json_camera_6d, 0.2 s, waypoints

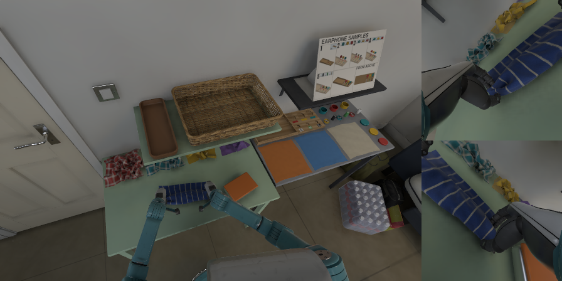R -10 290 1119, -6 56 82, -22 -81 54, 42, tips 15 21 124, 21 76 125, 4 79 125. L -242 313 1084, -6 55 83, 19 83 -53, 23, tips 16 -34 122, 21 -68 124, 4 -74 124. Base. Camera 1095, 6 -58 -81
{"right": {"position": [-0.010, 0.290, 1.119], "rotation": [-0.973, 0.149, -0.179, -0.224, -0.812, 0.539], "gripper": 0.042, "thumb": [0.015, 0.021, 0.124], "index": [0.021, 0.076, 0.125], "middle": [0.004, 0.079, 0.125]}, "left": {"position": [-0.242, 0.313, 1.084], "rotation": [0.980, -0.124, 0.155, 0.189, 0.825, -0.532], "gripper": 0.023, "thumb": [0.016, -0.034, 0.122], "index": [0.021, -0.068, 0.124], "middle": [0.004, -0.074, 0.124]}, "base": [0.000, 0.000, 0.000]}

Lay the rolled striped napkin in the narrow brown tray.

{"right": {"position": [-0.010, 0.291, 1.119], "rotation": [-0.973, 0.149, -0.178, -0.224, -0.812, 0.539], "gripper": 0.012, "thumb": [0.016, 0.041, 0.119], "index": [0.021, 0.062, 0.122], "middle": [0.004, 0.070, 0.123]}, "left": {"position": [-0.242, 0.313, 1.084], "rotation": [0.980, -0.124, 0.155, 0.189, 0.825, -0.533], "gripper": 0.015, "thumb": [0.016, -0.035, 0.122], "index": [0.021, -0.064, 0.123], "middle": [0.004, -0.069, 0.124]}, "base": [0.000, 0.000, 0.000]}
